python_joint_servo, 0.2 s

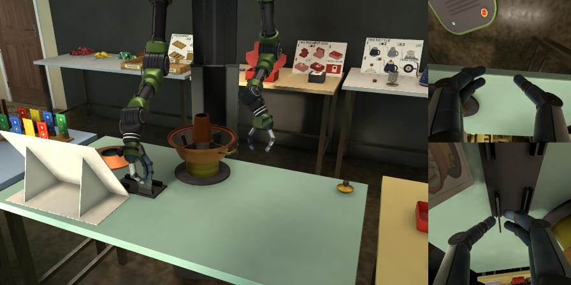R joints 4 16 59 8 -35 -164, 613 -211 69, 4 30 -95, -95 31 6, 13, tips 0 -15 145, 12 14 147, -12 14 147. L joints -18 -33 103 -45 -64 -69, 281 229 62, 21 -7 -97, 34 94 0, 48, tips 0 33 146, 12 -32 146, -12 -32 147. Torso joints 824. Base. Camera 1799 143 736, -92 -7 -40, -8 100 -1
right.servo_j([0.077, 0.274, 1.024, 0.133, -0.612, -2.861])
right.gripper.move(0.013)
right.move_thumb(0.000, -0.015, 0.145)
right.move_index(0.012, 0.014, 0.147)
right.move_middle(-0.012, 0.014, 0.147)
left.servo_j([-0.313, -0.580, 1.804, -0.790, -1.117, -1.203])
left.gripper.move(0.048)
left.move_thumb(0.000, 0.033, 0.146)
left.move_index(0.012, -0.032, 0.146)
left.move_middle(-0.012, -0.032, 0.147)
torso.move(0.824)
base.move(0.000, 0.000, 0.000)

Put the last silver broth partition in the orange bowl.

right.servo_j([0.076, 0.280, 0.997, 0.134, -0.592, -2.863])
right.gripper.move(0.004)
right.move_thumb(0.000, -0.010, 0.145)
right.move_index(0.012, 0.009, 0.147)
right.move_middle(-0.012, 0.009, 0.147)
